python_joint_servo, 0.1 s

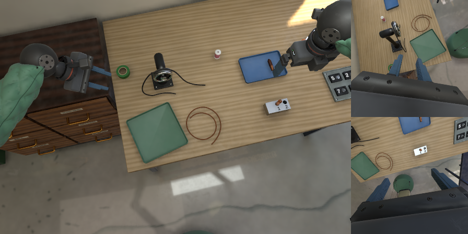R joints 116 52 -102 94 -74 98 -139, 807 -346 1230, 0 0 -100, 0 -100 0, 110. L joints 107 46 -104 83 131 -69 93, 904 226 1149, 2 -58 -81, -89 36 -28, 36. Torso joints 666. Camera 523 41 1889, 29 -3 -96, -15 -99 -2
right.servo_j([2.023, 0.904, -1.773, 1.636, -1.291, 1.703, -2.419])
right.gripper.move(0.110)
left.servo_j([1.863, 0.801, -1.815, 1.441, 2.292, -1.201, 1.619])
left.gripper.move(0.036)
torso.move(0.666)

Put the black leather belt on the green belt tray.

right.servo_j([2.023, 0.904, -1.773, 1.637, -1.291, 1.703, -2.418])
left.servo_j([1.797, 0.781, -1.810, 1.382, 2.416, -1.115, 1.740])
